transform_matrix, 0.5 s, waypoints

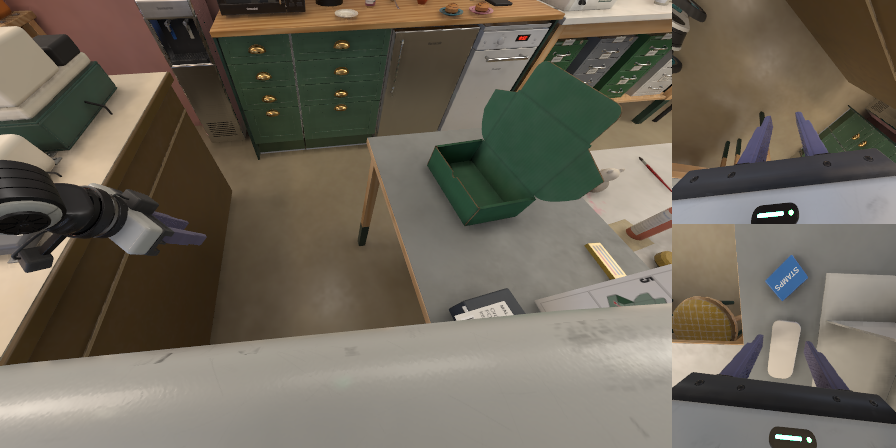R -48 -763 40, 0 0 -100, 6 100 0, 77. L 417 289 129, 38 -10 -92, 61 77 17, 44. Base. Head -5 57. Camera 140 -6 547, 54 -5 -84, -9 -100 0
right matrix: -0.998 0.065 -0.004 -0.048 0.065 0.998 0.005 -0.763 0.004 0.004 -1.000 0.040; gripper: 0.077
left matrix: -0.693 0.610 0.383 0.417 0.624 0.774 -0.103 0.289 -0.360 0.168 -0.918 0.129; gripper: 0.044
base: 0.000 0.000 0.000
head: -0.089 0.996

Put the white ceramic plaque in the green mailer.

right matrix: -0.998 0.065 -0.005 -0.047 0.065 0.998 0.000 -0.764 0.005 -0.001 -1.000 0.015
left matrix: -0.694 0.610 0.384 0.417 0.624 0.775 -0.103 0.289 -0.360 0.168 -0.918 0.129
